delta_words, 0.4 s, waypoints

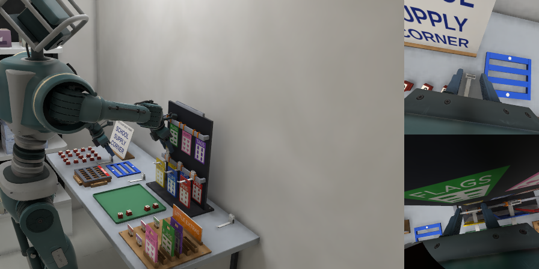R -107 672 1670, 38 89 26, 57 0 -82, 43. L -425 818 1919, 43 87 26, 52 0 -85, 40. Base. Camera 866, 2 34 94, 100 -7 0

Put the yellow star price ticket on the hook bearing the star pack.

R down 9 near 1 tipaway 0 close 6 L right 0 B500500500
